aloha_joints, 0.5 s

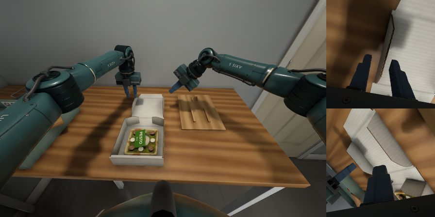R joints 92 26 -91 64 -61 60 60, 617 -44 1022, 15 62 -77, -42 -66 -62, 0. L joints 91 7 -89 28 -91 92 19, 646 164 974, -1 1 -100, -3 -100 -1, 30. Torso joints 393. Base. Head 0 40. Camera 114 0 1330, 77 0 -64, 0 -100 0
[1.590, 0.129, -1.550, 0.488, -1.586, 1.608, 0.324, 0.27, 1.607, 0.446, -1.589, 1.117, -1.067, 1.051, 1.042, 0.00, 0.393, 0.000, 0.000, 0.000, -0.002, 0.699]

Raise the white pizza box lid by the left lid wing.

[1.579, 0.133, -1.551, 0.496, -1.588, 1.596, 0.328, 0.27, 1.598, 0.455, -1.580, 1.118, -1.051, 1.040, 1.065, 0.31, 0.392, 0.000, 0.000, 0.000, -0.003, 0.699]
